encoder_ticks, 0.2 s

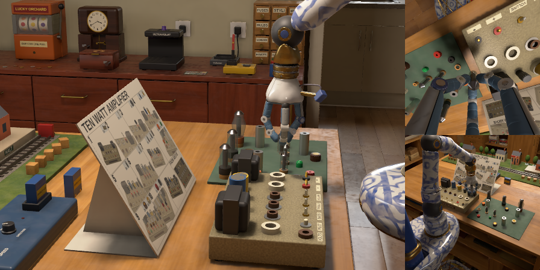R joints -22 9 -27 122 5 49 -45, 416 -17 143, 1 0 -100, 80 61 0, 14, tips 0 -13 146, 14 9 146, -14 8 145. Torso joints 508. Base. Camera 341 1435 594, 17 -94 -30, -98 -18 0
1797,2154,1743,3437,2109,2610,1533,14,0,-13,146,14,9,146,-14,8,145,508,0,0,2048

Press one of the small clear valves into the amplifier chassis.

1741,2155,1780,3432,2106,2614,1628,0,0,6,135,-11,-6,129,10,-5,130,508,0,0,2048
